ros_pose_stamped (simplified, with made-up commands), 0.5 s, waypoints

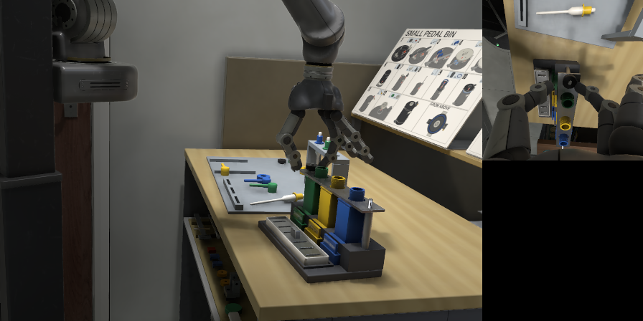R 374 -434 976, 0 0 -100, 92 -40 0, 39, tips 0 -30 176, 30 123 159, 0 33 179, -30 124 157. Base. Camera -450 -1146 1234, 64 73 -24, 76 -65 6
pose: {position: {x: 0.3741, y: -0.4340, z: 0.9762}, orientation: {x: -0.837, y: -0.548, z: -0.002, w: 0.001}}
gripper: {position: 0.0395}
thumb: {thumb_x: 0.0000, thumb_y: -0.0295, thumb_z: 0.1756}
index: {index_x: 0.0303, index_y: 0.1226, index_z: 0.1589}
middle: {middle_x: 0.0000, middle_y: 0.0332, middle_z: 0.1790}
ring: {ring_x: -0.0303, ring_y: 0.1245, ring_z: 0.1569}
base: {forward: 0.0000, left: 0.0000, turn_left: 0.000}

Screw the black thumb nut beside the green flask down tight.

pose: {position: {x: 0.3910, y: -0.4304, z: 0.9760}, orientation: {x: -0.716, y: -0.698, z: 0.002, w: 0.002}}
gripper: {position: 0.0300}
thumb: {thumb_x: 0.0000, thumb_y: -0.0302, thumb_z: 0.1756}
index: {index_x: 0.0303, index_y: 0.1248, index_z: 0.1568}
middle: {middle_x: 0.0000, middle_y: 0.0237, middle_z: 0.1777}
ring: {ring_x: -0.0303, ring_y: 0.1236, ring_z: 0.1577}
base: {forward: -0.0001, left: 0.0000, turn_left: 0.000}
